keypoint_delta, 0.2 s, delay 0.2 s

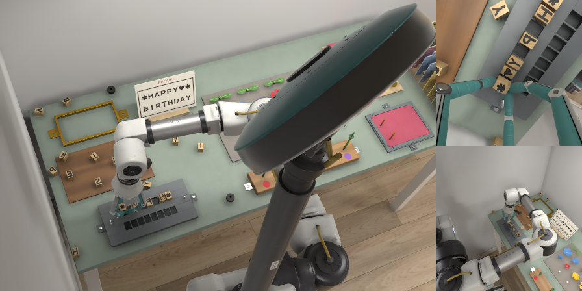R -100 1523 657, -8 100 -6, 40 -2 -92, 16, tips 0 -31 201, 6 2 199, -6 2 199. Base. Camera 1572, 10 86 50, 99 -11 0

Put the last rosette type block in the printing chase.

R500517495505499494493501521t500504499i497497498m502497498
